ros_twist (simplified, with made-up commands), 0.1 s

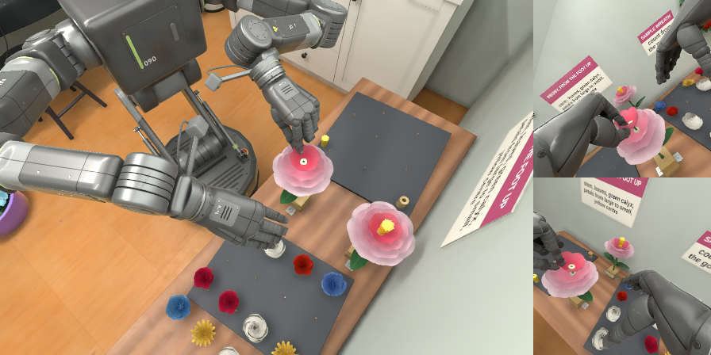R 624 -102 224, -14 31 -94, 91 41 0, 96, tips 15 -12 123, 21 106 124, 4 106 125, -13 107 122, -28 104 102. L 579 52 236, 40 -4 -91, -92 -1 -40, 0, tips 16 -39 124, 17 -52 126, 7 -44 68, -10 -41 61, -22 -40 55. Base. Camera 806 -193 747, -38 26 -89, 64 77 -5

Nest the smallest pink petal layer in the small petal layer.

right_twist: {linear: {x: 0.000, y: 0.000, z: 0.000}, angular: {x: 0.00, y: 0.00, z: 0.00}}
right_gripper: {position: 0.096}
right_thumb: {thumb_x: 0.000, thumb_y: 0.000, thumb_z: 0.000}
right_index: {index_x: 0.000, index_y: 0.000, index_z: 0.000}
right_middle: {middle_x: 0.000, middle_y: 0.000, middle_z: 0.000}
right_ring: {ring_x: 0.000, ring_y: 0.000, ring_z: 0.000}
right_little: {little_x: 0.000, little_y: 0.000, little_z: 0.000}
left_twist: {linear: {x: -0.006, y: -0.003, z: -0.019}, angular: {x: -0.04, y: 0.02, z: 0.00}}
left_gripper: {position: 0.000}
left_thumb: {thumb_x: 0.000, thumb_y: 0.000, thumb_z: 0.000}
left_index: {index_x: 0.000, index_y: 0.000, index_z: 0.000}
left_middle: {middle_x: 0.000, middle_y: 0.000, middle_z: 0.000}
left_ring: {ring_x: 0.000, ring_y: 0.000, ring_z: 0.000}
left_little: {little_x: 0.000, little_y: 0.000, little_z: 0.000}
cmd_vel: {linear: {x: 0.000, y: 0.000}, angular: {z: 0.00}}
